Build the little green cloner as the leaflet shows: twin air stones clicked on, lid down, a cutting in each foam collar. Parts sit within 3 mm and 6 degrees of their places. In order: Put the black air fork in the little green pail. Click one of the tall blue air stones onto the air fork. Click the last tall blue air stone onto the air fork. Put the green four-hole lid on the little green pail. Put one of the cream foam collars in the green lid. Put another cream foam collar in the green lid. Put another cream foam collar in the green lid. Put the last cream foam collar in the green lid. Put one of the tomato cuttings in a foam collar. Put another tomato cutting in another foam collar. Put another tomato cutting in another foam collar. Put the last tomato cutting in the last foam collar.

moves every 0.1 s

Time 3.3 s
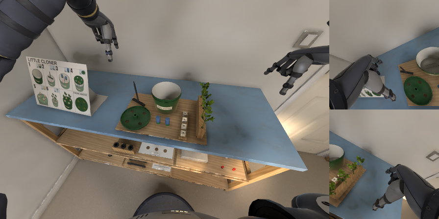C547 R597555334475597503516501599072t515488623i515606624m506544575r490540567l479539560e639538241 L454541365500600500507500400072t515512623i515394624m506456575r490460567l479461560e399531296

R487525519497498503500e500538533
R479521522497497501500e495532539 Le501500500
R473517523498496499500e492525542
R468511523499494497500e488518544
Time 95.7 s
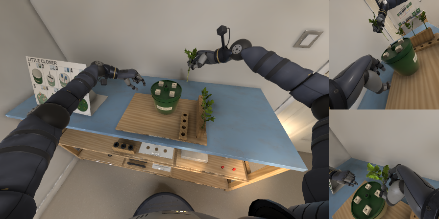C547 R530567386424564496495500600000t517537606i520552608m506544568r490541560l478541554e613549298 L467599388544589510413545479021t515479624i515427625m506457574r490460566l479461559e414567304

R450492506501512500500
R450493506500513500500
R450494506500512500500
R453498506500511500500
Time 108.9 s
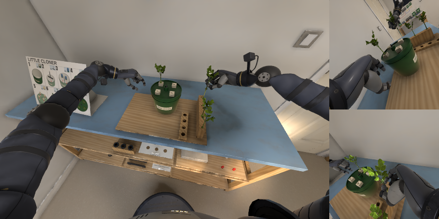C547 R551578364423564500501500600000t517537606i519552608m507543567r490541560l478540555e632553272 L467599388544589510413545479021t515479624i515427625m506457574r490460566l479461559e414567304

R464468504500509499500
R456475505500513499500
R452481505500516500500
R450486505500518501500
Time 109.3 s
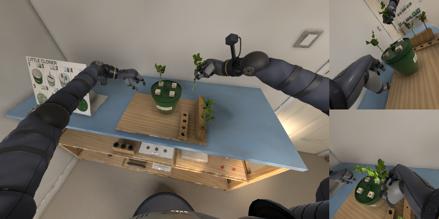C547 R534567366425565514518500598000t517537606i519552608m507543567r490541560l478540555e626550283 L467599388544589510413545479021t515479624i515427625m506457574r490460566l479461559e414567304

R449489506500518500500
R448493507500518500500e456495547
R447496507501517500500e450495545
R447499506501513500500e446497540
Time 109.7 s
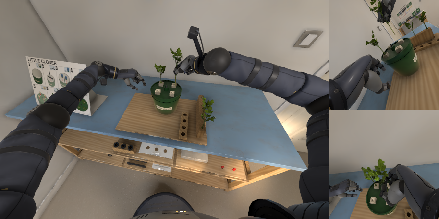C547 R512563370431565533543500590000t517537606i519552608m507543567r490541560l478540555e608548303 L467599388544589510413545479021t515479624i515427625m506457574r490460566l479461559e414567304

R450502506500510500500e447498533
R456506505500507500500e453501525
R467509504500505500500e465502516
R485510502
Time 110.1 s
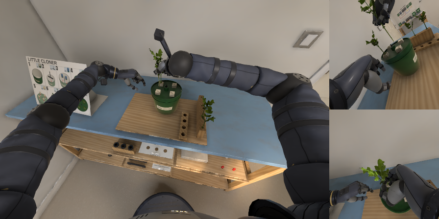C547 R494565373435565540552500585000t517537606i519552608m507543567r490541560l478540555e588548314 L467599388544589510413545479021t515479624i515427625m506457574r490460566l479461559e414567304

R497507500
R501504499
hold
R500500500
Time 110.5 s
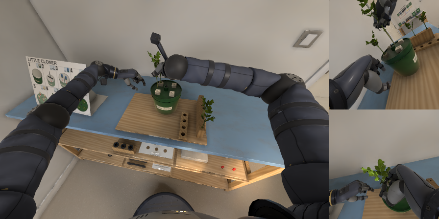C547 R492568373436565541553500584000t517537606i519552608m507543567r490541560l478540555e587549315 L467599388544589510413545479021t515479624i515427625m506457574r490460566l479461559e414567304

hold
hold
hold
R501502499500500501500
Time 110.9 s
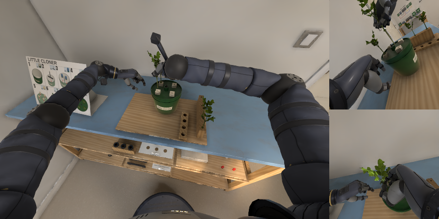C547 R492568373436565541553500585000t517537606i519552608m507543567r490541560l478540555e587549315 L467599388544589510413545479021t515479624i515427625m506457574r490460566l479461559e414567304

R501504499
R501507499499500501500
R500509499
R500510500
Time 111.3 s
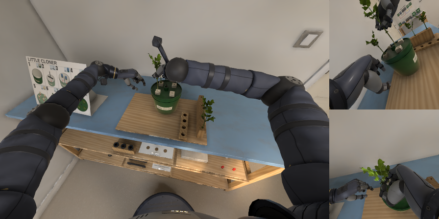C547 R492571373435564540553501584000t517537606i519552608m507543567r490541560l478540555e588551314 L467599388544589510413545479021t515479624i515427625m506457574r490460566l479461559e414567304

R500510500
R500508500
R500505500
hold
